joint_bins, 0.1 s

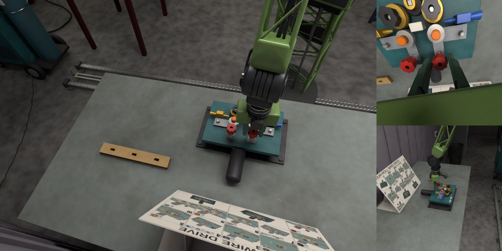R joints -18 51 105 0 24 165, 812 247 950, 0 0 -100, -54 84 0, 37. Torso joints 816. Base. Camera 1199 422 1648, -34 -42 -84, -68 73 -10

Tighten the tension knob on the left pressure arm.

128 128 128 128 128 99 111 128 128 128 128
